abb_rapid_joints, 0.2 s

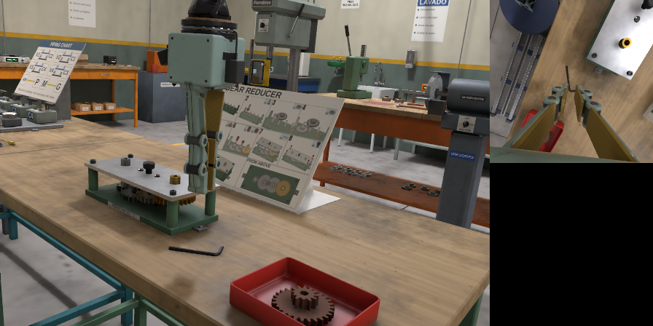R joints 34 25 119 1 36 -142, 551 -347 140, 1 1 -100, 95 30 1, 17. Torso joints 81. Base. Camera 37 -883 356, 74 63 -24, 66 -75 7
MoveAbsJ [33.9,24.6,119.2,0.9,36.1,-142.2], vmax, fine, tool0;
g_MoveTo 17.0;
Set_torso [81.1];
Set_base [0.0,0.0,0.0];

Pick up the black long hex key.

MoveAbsJ [34.6,25.1,118.7,0.0,36.1,-152.8], vmax, fine, tool0;
Set_base [-0.1,0.0,0.0];
